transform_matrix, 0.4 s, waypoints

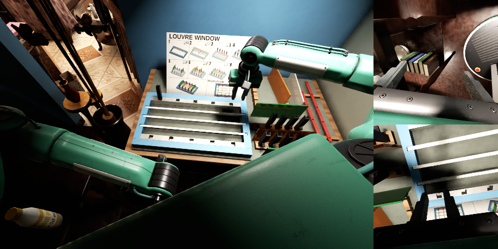R 499 -429 175, 0 0 -100, 48 87 0, 29. L 298 65 90, 16 46 -87, -66 -61 -44, 110. Base. Head -24 56. Camera 121 -32 713, 52 -22 -83, -40 -92 0
right matrix: -0.875 0.485 0.004 0.499 0.485 0.875 0.001 -0.429 -0.003 0.003 -1.000 0.175; gripper: 0.029
left matrix: 0.736 -0.657 0.163 0.298 -0.646 -0.612 0.456 0.065 -0.200 -0.441 -0.875 0.090; gripper: 0.110
base: 0.000 0.000 0.000
head: -0.411 0.969

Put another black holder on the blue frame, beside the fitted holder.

right matrix: -0.874 0.485 0.000 0.390 0.485 0.874 0.000 -0.555 0.000 0.000 -1.000 0.164
left matrix: 0.737 -0.656 0.163 0.298 -0.646 -0.612 0.457 0.065 -0.200 -0.442 -0.875 0.090
head: -0.412 0.968
